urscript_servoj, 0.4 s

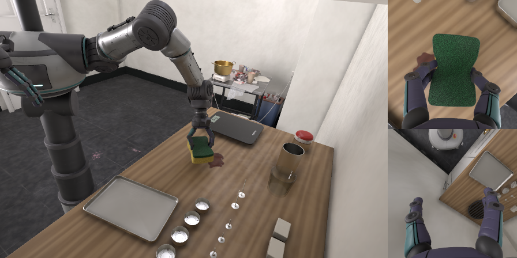R joints 142 -13 50 64 -21 -82 -39, 322 55 278, 0 0 -100, 0 100 0, 83, tips 0 -50 96, 8 49 97, -8 49 97. L joints 129 32 -57 107 91 -50 -48, 226 462 66, 45 -1 -89, -2 -100 0, 41, tips 0 28 97, 8 -25 97, -8 -25 97. Torso joints 405. Camera 737 287 467, -81 23 -53, 23 97 8
servoj([2.4849, -0.2267, 0.8644, 1.1191, -0.3609, -1.4279, -0.6878]) # right
rq_move(0) # right
set_thumb([0.000, -0.050, 0.096]) # right
set_index([0.008, 0.049, 0.097]) # right
set_middle([-0.008, 0.049, 0.097]) # right
servoj([2.2458, 0.5610, -1.0000, 1.8721, 1.5801, -0.8801, -0.8296]) # left
rq_move(128) # left
set_thumb([0.000, 0.028, 0.097]) # left
set_index([0.008, -0.025, 0.097]) # left
set_middle([-0.008, -0.025, 0.097]) # left
set_torso([0.405])

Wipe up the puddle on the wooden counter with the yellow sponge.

servoj([2.1408, 0.6601, -0.8870, 1.7569, 1.7210, -0.7680, -0.7437]) # left
rq_move(169) # left
set_thumb([0.000, 0.023, 0.096]) # left
set_index([0.008, -0.021, 0.096]) # left
set_middle([-0.008, -0.021, 0.097]) # left
